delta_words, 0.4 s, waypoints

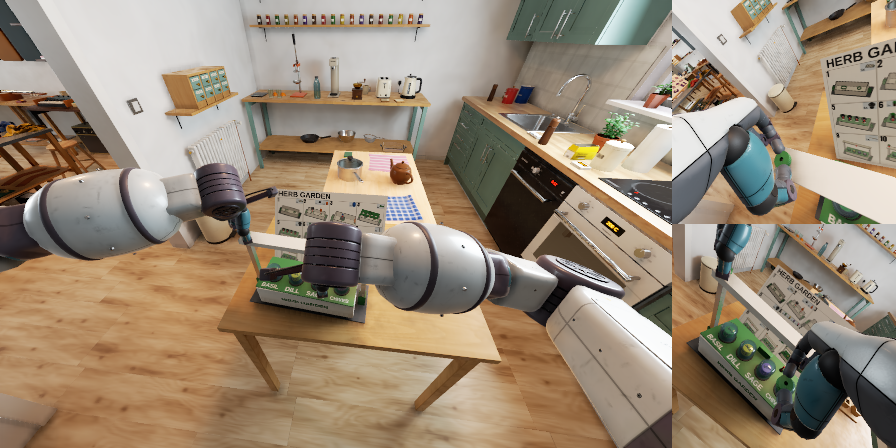R -35 463 329, 0 100 0, -7 0 100, 9, tips 24 36 133, 27 76 135, 9 55 79. L -270 455 481, 0 100 0, 55 0 -83, 9, tips 24 -36 133, 27 -76 135, 9 -56 78. Base. Camera 714, 0 65 76, 100 0 0

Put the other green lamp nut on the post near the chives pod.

R right 83 up 35 away 49 tipaway 0 close 9t500504498i501495498m500500500 L right 0 tipaway 0 close 9t501495498i501505498m500500500 B500500500
